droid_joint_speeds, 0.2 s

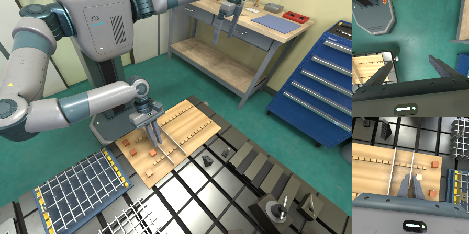R joints 78 34 -88 115 -125 87 84, 632 -127 62, 42 -2 -91, -4 -100 0, 13. L joints 119 72 -96 111 -73 107 -139, 480 449 300, 0 0 -100, 0 100 0, 128. Torso joints 583. Base. Camera 907 -340 662, -42 48 -77, 69 72 8

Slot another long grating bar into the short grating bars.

[-0.06, 0.01, -0.03, -0.01, -0.09, -0.05, 0.01, 0.90, 0.00, 0.00, 0.00, 0.00, 0.00, 0.00, 0.00, 0.00, 0.000, 0.000, 0.000, 0.00]
